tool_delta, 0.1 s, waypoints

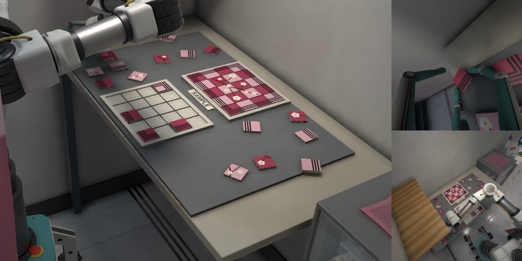R -351 888 1649, -59 73 35, 63 68 -37, 65, tips 0 -39 199, 34 19 200, -33 19 199. Base. Camera 922, 3 58 81, 100 -6 0

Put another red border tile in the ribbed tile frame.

R500502502500500499501t500500500i500500500m500500500 B500500500
